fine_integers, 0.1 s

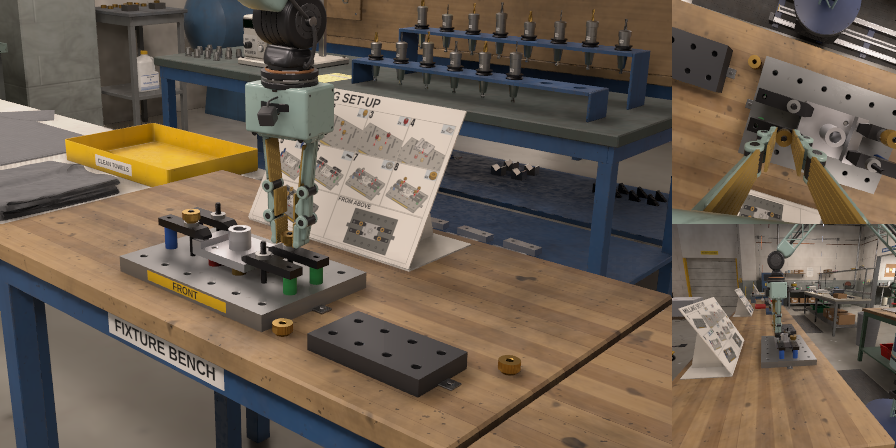R 870 -60 954, 0 0 -100, -17 99 0, 29. Camera -124 -1056 1436, 70 63 -32, 67 -74 1
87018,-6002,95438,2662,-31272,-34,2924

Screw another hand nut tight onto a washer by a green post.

86972,-6020,95554,2445,-31297,1,0
